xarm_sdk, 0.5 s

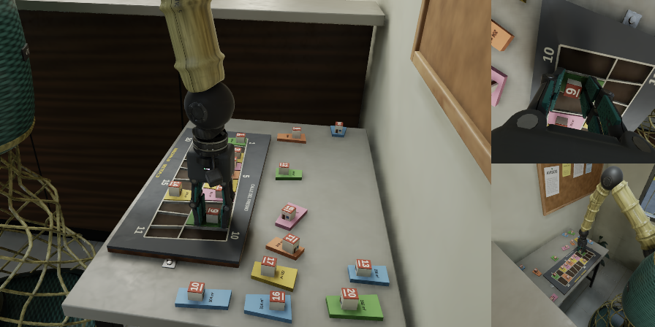R 567 -402 38, 0 0 -100, -92 38 0, 40. Base. Camera 457 -1090 541, 22 84 -49, 97 -24 1
arm.set_servo_cartesian([567.0, -402.5, 37.8, 180.0, 0.3, -112.5])
arm.set_gripper_position(305)
base.move(0.0, 0.0, 0.0)

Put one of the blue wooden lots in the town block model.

arm.set_servo_cartesian([570.4, -405.2, 77.5, 180.0, 0.2, -112.4])
base.move(0.1, 0.0, 0.0)
